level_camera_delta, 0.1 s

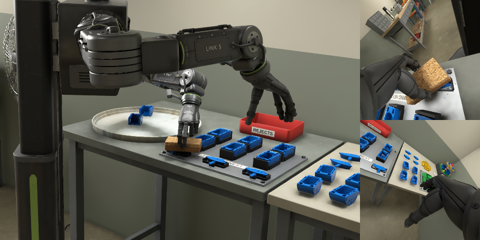R 209 301 1108, 0 100 0, 87 0 49, 81, tips 13 -10 103, 18 89 104, 3 90 105, -11 90 102, -24 88 86. L 33 499 1523, 0 100 -1, 12 1 99, 55, tips 11 -6 105, 19 -74 105, 5 -74 105, -9 -35 47, -18 -35 43. Base. Camera 553, 1 27 96, 100 -4 0

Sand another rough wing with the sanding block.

R501501499500500500500t500500500 L552500461500500500485t506455486i499524497m500524494r500500500l501501501 B500500500
